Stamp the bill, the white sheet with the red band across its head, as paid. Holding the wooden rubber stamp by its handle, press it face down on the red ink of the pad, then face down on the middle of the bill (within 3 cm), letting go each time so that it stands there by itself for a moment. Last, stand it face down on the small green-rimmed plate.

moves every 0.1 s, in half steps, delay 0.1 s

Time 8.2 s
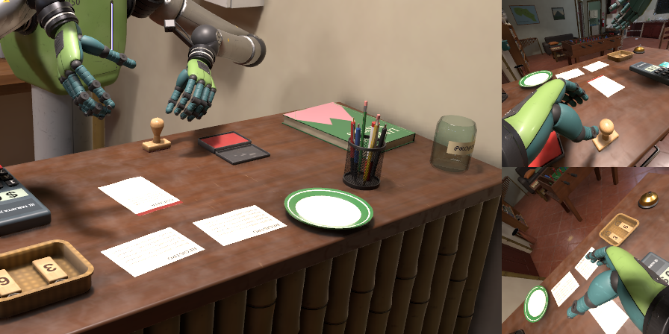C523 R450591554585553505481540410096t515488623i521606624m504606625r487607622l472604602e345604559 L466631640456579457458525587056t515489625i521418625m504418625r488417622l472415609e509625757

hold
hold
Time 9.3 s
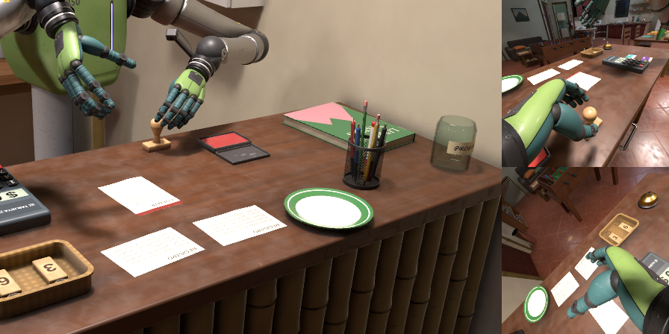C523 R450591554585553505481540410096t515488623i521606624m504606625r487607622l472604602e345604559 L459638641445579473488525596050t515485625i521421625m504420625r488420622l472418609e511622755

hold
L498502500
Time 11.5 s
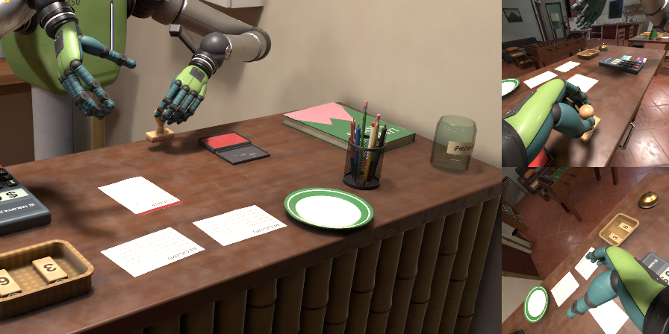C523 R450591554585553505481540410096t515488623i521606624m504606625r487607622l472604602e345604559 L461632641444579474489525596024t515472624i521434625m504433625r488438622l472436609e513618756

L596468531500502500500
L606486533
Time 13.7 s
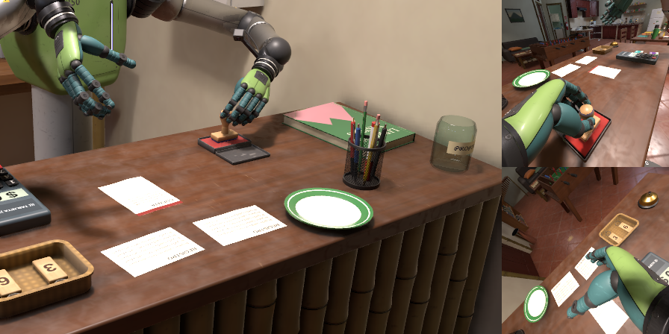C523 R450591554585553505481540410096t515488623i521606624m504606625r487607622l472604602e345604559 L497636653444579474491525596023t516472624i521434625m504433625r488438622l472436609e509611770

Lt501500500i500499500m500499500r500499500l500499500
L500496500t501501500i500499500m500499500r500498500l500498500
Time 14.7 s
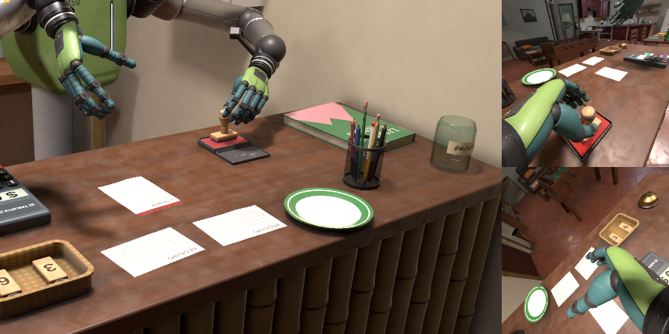C523 R450591554585553505481540410096t515488623i521606624m504606625r487607622l472604602e345604559 L497635653448578466476525594048t515484624i522422625m504422625r488421622l473419609e507608775

L498500502498482502500
hold
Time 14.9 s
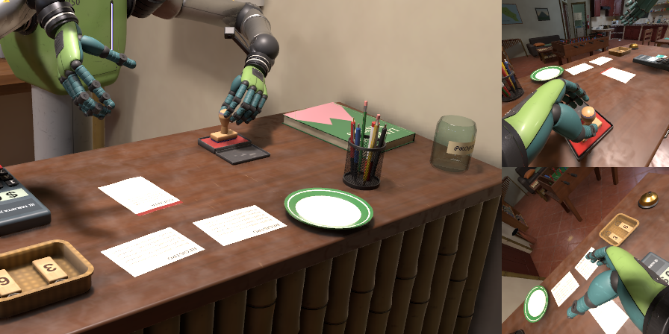C523 R450591554585553505481540410096t515488623i521606624m504606625r487607622l472604602e345604559 L497635653450578462470525592048t515484624i522422625m504422625r488421622l473419609e507606776

hold
hold
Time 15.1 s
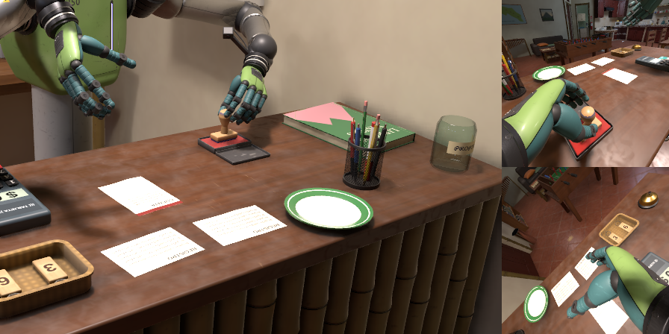C523 R450591554585553505481540410096t515488623i521606624m504606625r487607622l472604602e345604559 L497635653450577461469526591048t515484624i522422625m504422625r488421622l473419609e506606777

L498500502t500494500i499505500m500506500r500506500l500506500
L498502504t500489500i499511500m500511500r500511500l500512500
Lt500488500i500512500m500512500r500512500l500512500
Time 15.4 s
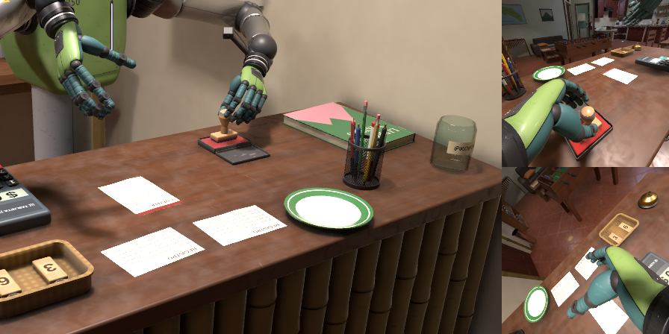C523 R450591554585553505481540410096t515488623i521606624m504606625r487607622l472604602e345604559 L497635653450577461469526591046t515483624i521423625m504423625r488423622l473421609e506606777

Lt500490500i500512500m500511500r500511500l500511500
Lt500493500i500505500m500505500r500506500l500505500
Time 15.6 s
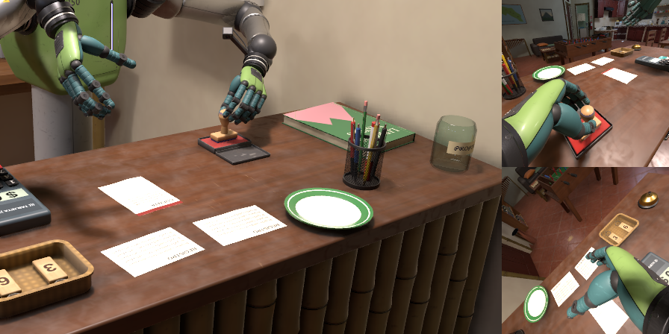C523 R450591554585553505481540410096t515488623i521606624m504606625r487607622l472604602e345604559 L497636653450577461469526591029t515475624i521431625m504431625r488431622l473430609e506605778

Lt500498499i500501499m501501499r500504500l500503500
Lt500491497i500503498m501502498
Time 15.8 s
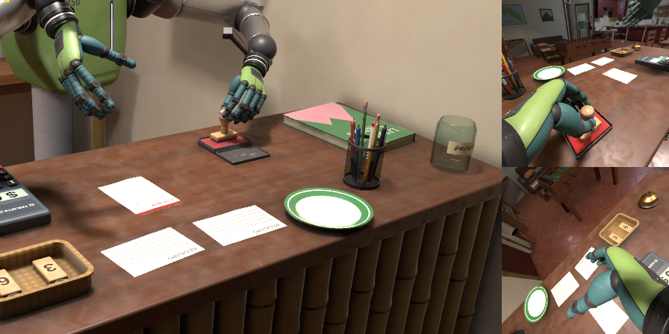C523 R450591554585553505481540410096t515488623i521606624m504606625r487607622l472604602e345604559 L497635653450577461469526591026t515475625i521434626m503434626r488437622l473435609e506605778

Lt501484495i500508498m501504498
Lt501483495i500508498m500505498
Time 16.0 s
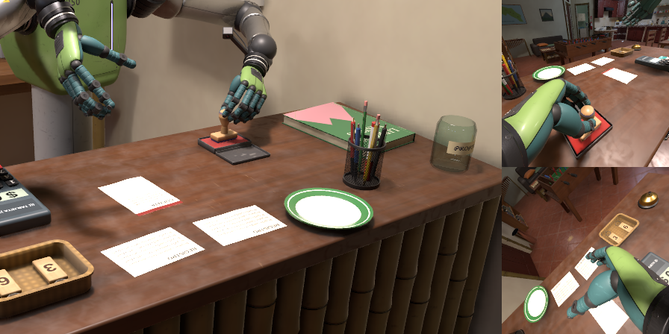C523 R450591554585553505481540410096t515488623i521606624m504606625r487607622l472604602e345604559 L497636653450577461469526592026t515474624i521433625m504433625r488438622l473436609e506605778

Lt501484496i499510498m500507498r500501500l500502500
hold
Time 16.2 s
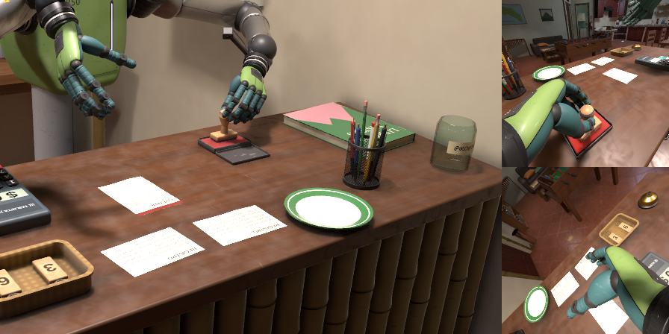C523 R450591554585553505481540410096t515488623i521606624m504606625r487607622l472604602e345604559 L497636653450577461469526592024t516472623i522433625m504433625r488438622l473436609e506605778

hold
Lt501490498i500507498m500506498
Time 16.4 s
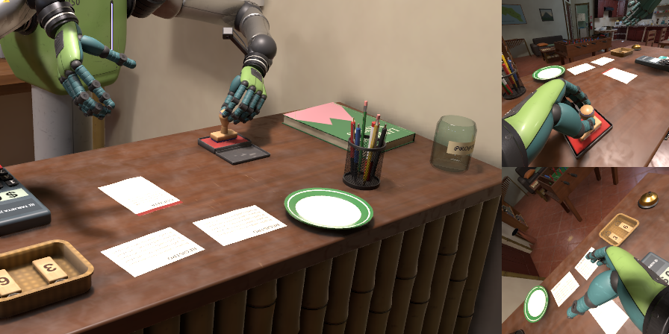C523 R450591554585553505481540410096t515488623i521606624m504606625r487607622l472604602e345604559 L497636653450577461469526592024t516472624i521434626m504433625r488439622l473437609e506606778

hold
hold
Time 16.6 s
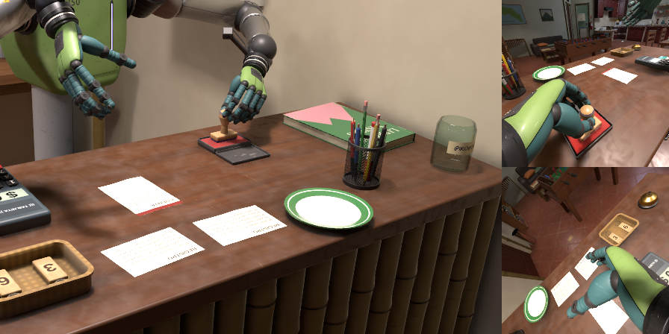C523 R450591554585553505481540410096t515488623i521606624m504606625r487607622l472604602e345604559 L497636653450577461469526591025t516473624i521434626m504433625r488439622l473438609e506606778

L496486492t501488497
L489472479
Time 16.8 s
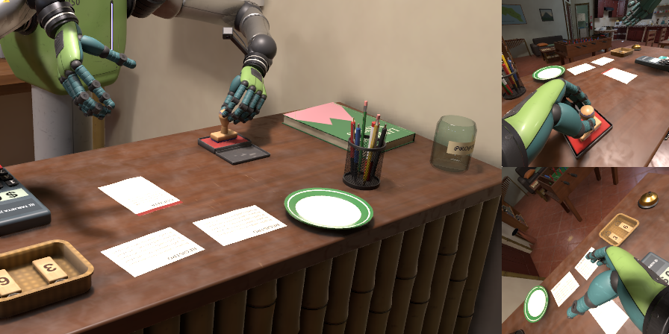C523 R450591554585553505481540410096t515488623i521606624m504606625r487607622l472604602e345604559 L497636653450577461469526592025t516474624i521434625m504434625r488439622l473438609e506606778

L478468457
L467470438502498498500e531522436
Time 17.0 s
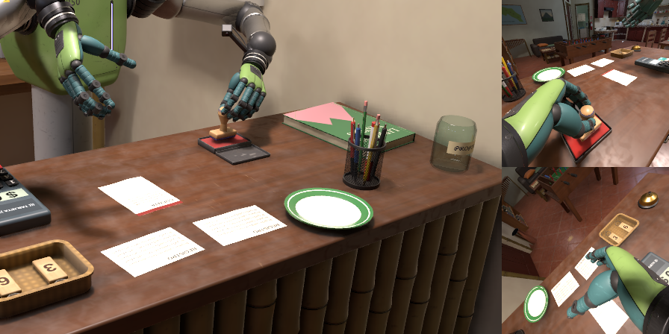C523 R450591554585553505481540410096t515488623i521606624m504606625r487607622l472604602e345604559 L495632650450577461469526592025t516473624i521434625m504434625r488439622l473438609e508607773

L458474422e534530418
L456480414500498500500e531538404
